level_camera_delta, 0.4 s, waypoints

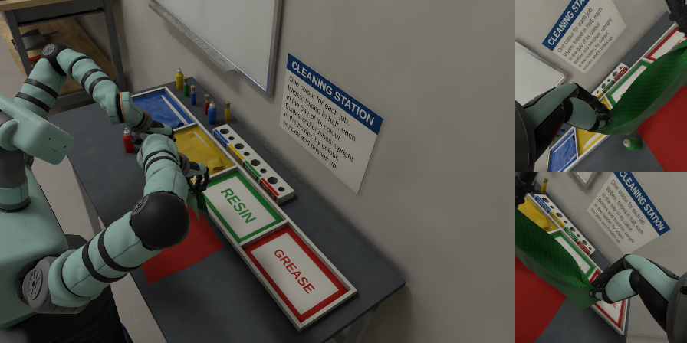R -111 794 769, 0 100 1, 81 0 58, 2, tips 13 30 105, 18 44 106, 4 46 105. L -216 794 915, 1 100 0, -81 0 -58, 0, tips 11 -34 104, 18 -44 106, 3 -48 105. Base. Camera 1066, 5 68 73, 100 -7 0

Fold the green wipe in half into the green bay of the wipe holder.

R509516507500501499498t500503499i500498499m500499499 L511515507500500501500t502499500i500503498m500500500 B500499500
